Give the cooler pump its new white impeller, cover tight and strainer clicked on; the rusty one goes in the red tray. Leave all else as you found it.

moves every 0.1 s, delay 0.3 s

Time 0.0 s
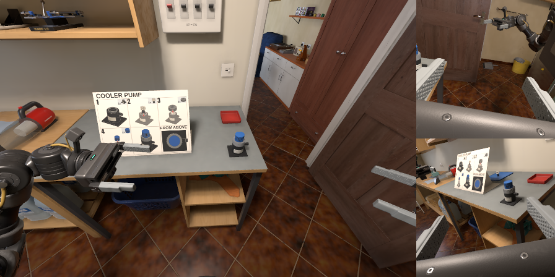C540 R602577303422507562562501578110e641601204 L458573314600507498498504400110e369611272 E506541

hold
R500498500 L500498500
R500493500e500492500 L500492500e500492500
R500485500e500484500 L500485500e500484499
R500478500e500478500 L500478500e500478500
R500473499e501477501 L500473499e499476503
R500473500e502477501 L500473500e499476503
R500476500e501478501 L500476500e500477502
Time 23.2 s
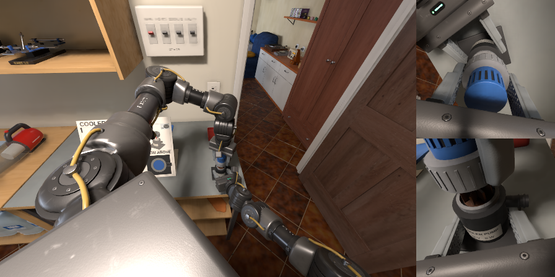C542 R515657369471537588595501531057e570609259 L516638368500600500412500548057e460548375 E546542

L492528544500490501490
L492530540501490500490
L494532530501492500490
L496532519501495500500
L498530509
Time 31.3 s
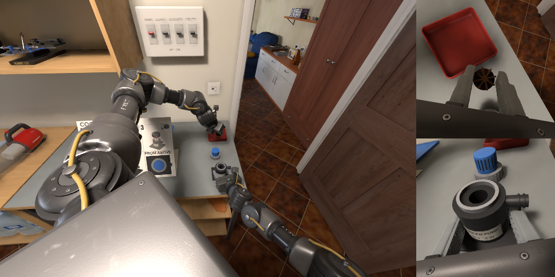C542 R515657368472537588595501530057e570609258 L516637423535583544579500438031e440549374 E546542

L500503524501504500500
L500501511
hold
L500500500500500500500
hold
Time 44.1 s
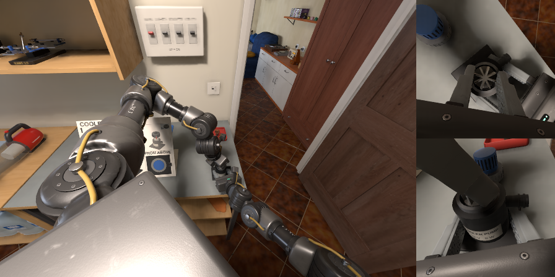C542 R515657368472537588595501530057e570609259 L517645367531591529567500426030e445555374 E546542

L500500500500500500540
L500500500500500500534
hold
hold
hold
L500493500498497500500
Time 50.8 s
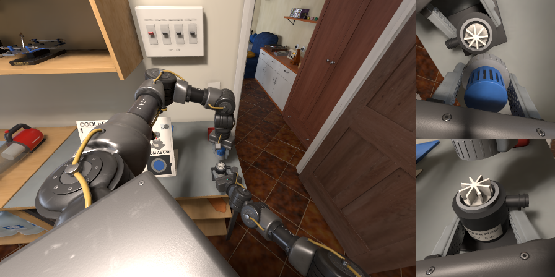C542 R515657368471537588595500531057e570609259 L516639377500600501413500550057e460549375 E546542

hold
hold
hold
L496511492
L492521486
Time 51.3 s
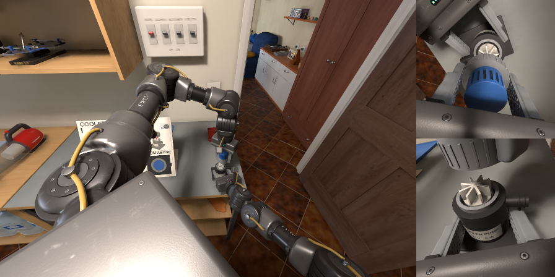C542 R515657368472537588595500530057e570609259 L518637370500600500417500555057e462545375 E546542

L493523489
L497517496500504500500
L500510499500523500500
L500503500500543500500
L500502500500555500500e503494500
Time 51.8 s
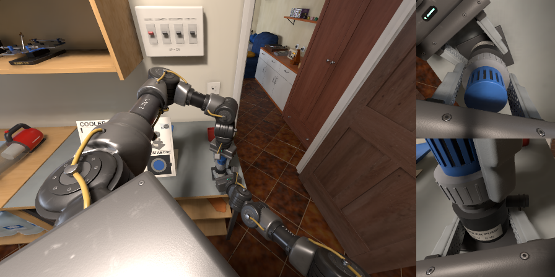C542 R515657368472537588595500530057e570609259 L516643366500600500417500555057e462549375 E546542

L500502500500558500500
L500502500500558500500
L500502500500558500500e503493500
L500502500500558500500
L500502500500558500500
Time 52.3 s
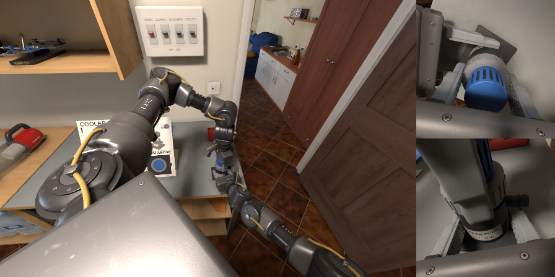C542 R515657369472537588595500530057e570609259 L516645367500600500472500596057e463549376 E546542

L500502500500558500500
L500502500500558500500e502493500
L500502500500558500500
L500502500500558500500
L500502500500558500500e500502500
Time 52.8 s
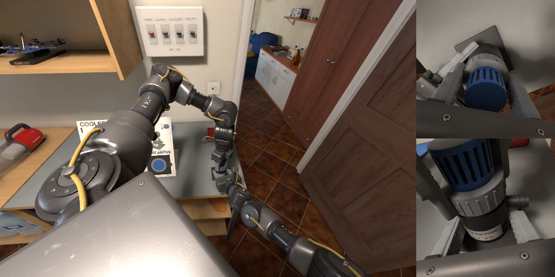C542 R515657368472537588595501530057e570609259 L516646366500600500567500574057e464546375 E546542

L500502500500558500500
L500502500500558500500
L500502500500558500500
L500502500500558500500e500502500
L500502500500558500500
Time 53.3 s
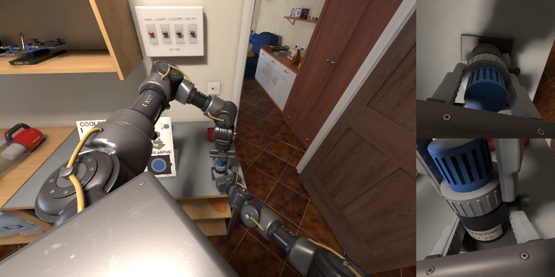C542 R515657368472537588595500530057e570609259 L516646366500600500598500482057e465544375 E546542

L500502500500558500500
L501502500500558500500
L501502500500558500500e500506500
L501502500500557500500
L501502500500557500500
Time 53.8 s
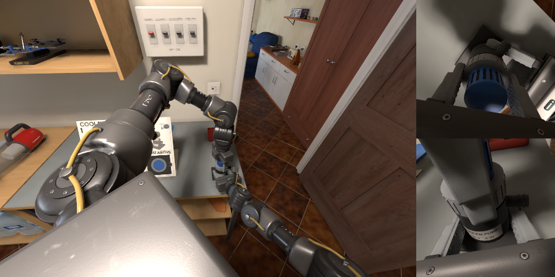C542 R515657368472537588595500530057e570609259 L516646366500600500537500407057e465544375 E546542

L501502500500559500500
L501502500500558500500e501502500
L501502500500558500500
L501502500500558500500
L500502500500554500500
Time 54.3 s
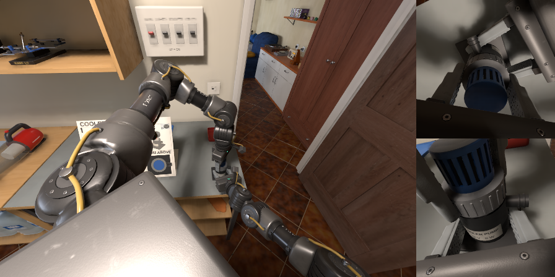C542 R515657369472537588595500530057e570609259 L516646367500600500440500420057e465544375 E546542

L500502500500535500500
L500501500500514500500
hold
hold
L500501500500500500511
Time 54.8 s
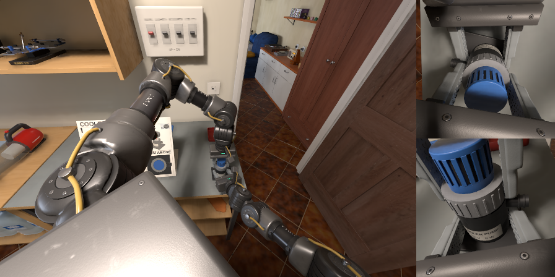C542 R515657369472537588595500530057e570609259 L516646367500600500400500497057e466543375 E546542

hold
hold
hold
L501500500500496500500
L501500499500478500500
L500500499500458500500
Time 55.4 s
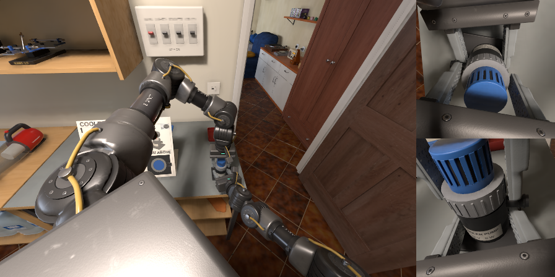C542 R515657368472537588595500530057e570609259 L516646366500600500400500500068e466543375 E546542

L500500500500447500500
L500499500500444500500e498505500
L500499500501443500500
L500499500501443500500
L499500500500444500500
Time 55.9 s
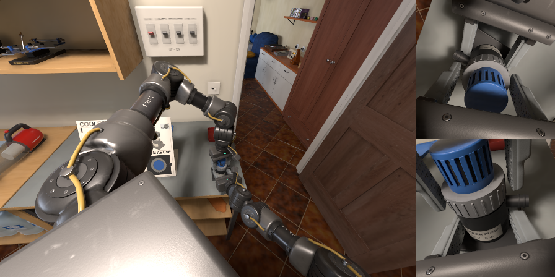C542 R515657368472537588595500530057e570609258 L516646366500600499412500453068e465545375 E546542

L500500500500445500500e498505500
L500500500500444500500
L501500499500444500500
L500500499500444500500
L500500500500444500500e499504501
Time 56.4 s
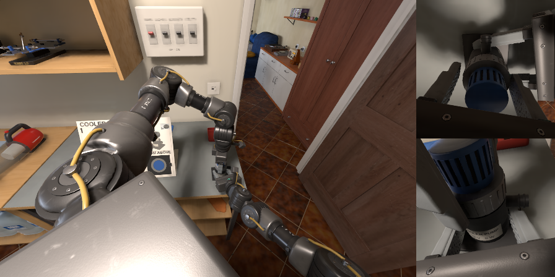C542 R515657368472537588595500530057e570609258 L516646366500600500492500400068e463548375 E546542

L500500500500445500500
L500499500500444500500
L500499499500444500500
L500500500500444500500e499502500
L499500500500444501500
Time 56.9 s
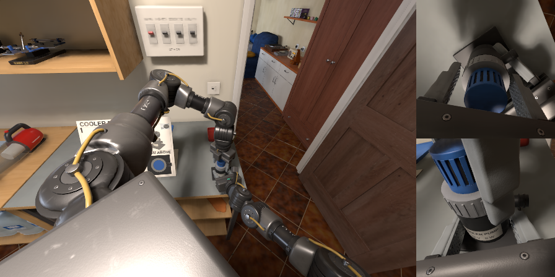C542 R515657368472537588595500530057e570609258 L516646366500600500579500439068e462551375 E546542

L500500500500444500500
L500500499500444500500e499502500
L500500500500447500500e501495500
L500499500500466500500
L500499500500486500500
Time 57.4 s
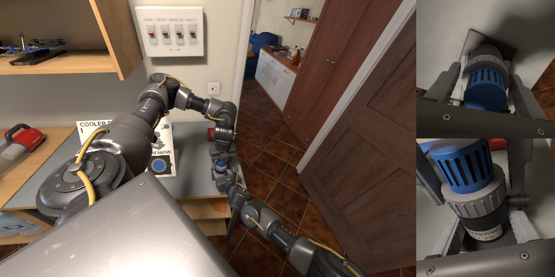C542 R515657368472537588595500530057e570609259 L516646366500600500595500532068e461554375 E546542

L500500500
hold
hold
L500500499500500500460
L500500499500500500460
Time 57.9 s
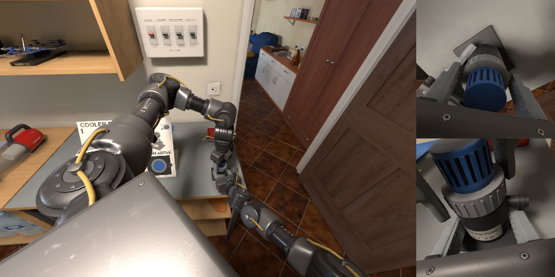C542 R515658368472537588595500531057e569609258 L516647366500600500567500574068e461553375 E546542

L500500500500500500460
L500499500500500500460
L500499500500500500490
L500499500500500500490
L500499500500512500490
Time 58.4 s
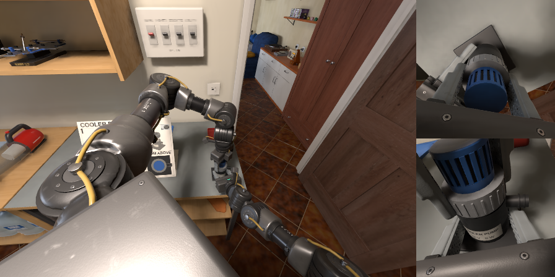C542 R515658368472537588595500530057e569609258 L516647366500600500567500574055e462553375 E546542

L500500500500533500500
L500500500500550500500
L500500500500555500500e502494500
L500500500500556500500
L500500500500556500500
L500500500500556500500e503493500
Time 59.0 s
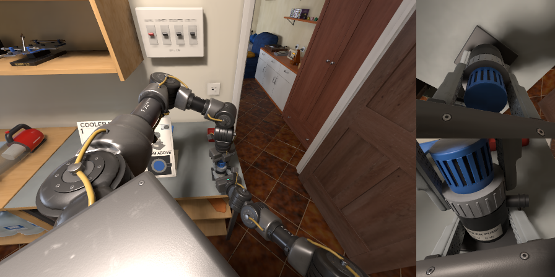C542 R515658368472537588595500530057e569609259 L516647366500600500594500534055e462553375 E546542

L500500500500556500500
L500500500500556500500
L500500500500556500500e502494500
L500500500500557500500
L500500500500556500500
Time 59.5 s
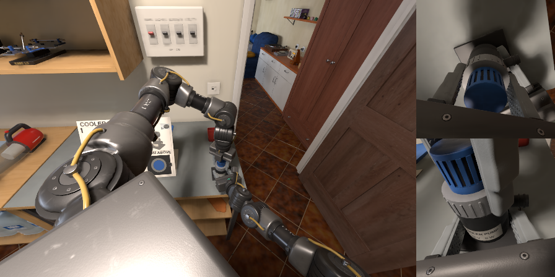C542 R515657368472537588595500530057e570609259 L516647366500600500580500440055e463549375 E546542

L500500500500556500500e505493499
L500500500500555500500
L500500500500556500500
L500500500500556500500e500499500
L500500500500556500500
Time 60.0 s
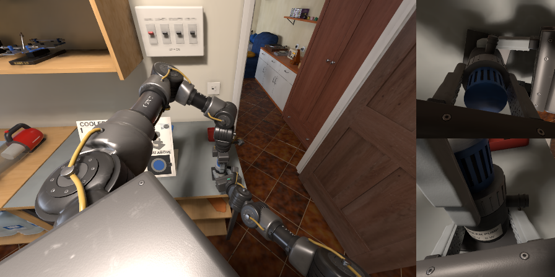C542 R515657368472537588595500530057e570609259 L516647366500600500494500400055e465546375 E546542

L500500500500556500500
L500500500500550500500
L500500500500540500500
L500499500500528500500
L500499500500519500500
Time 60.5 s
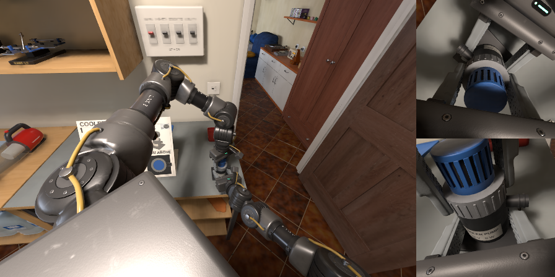C542 R515657368472537588595500530057e570609259 L516647366500600500414500449055e465544375 E546542

L500499500500512500500
L500499500500506500500
hold
hold
hold
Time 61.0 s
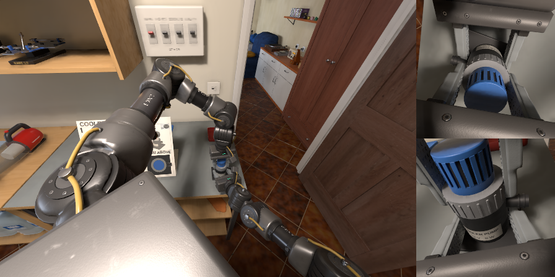C542 R515657368473537589596501529057e570609258 L516647366500600500401500484055e466543375 E546542

hold
L500499499
hold
hold
R500499499500497500529 L500498499500503500525
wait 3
R499500499
hold
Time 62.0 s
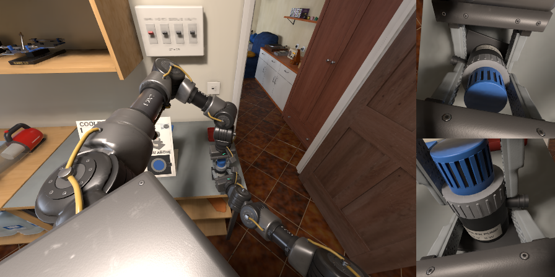C542 R515657368473537589596500529071e570609258 L516646366500600500401500485065e466543375 E546542

R502497492 L500493500
R507491478 L500480500
R513483465 L501466499
R515476458 L502458498
R513475461 L501459498
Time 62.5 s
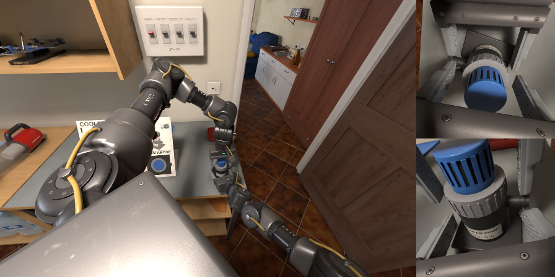C542 R515656367471537588595500531086e571609258 L516645366500600500401500486080e466542375 E546542

R509478469500500500500 L500467500
R505484482 L499479501
R503492493
R501498499
hold
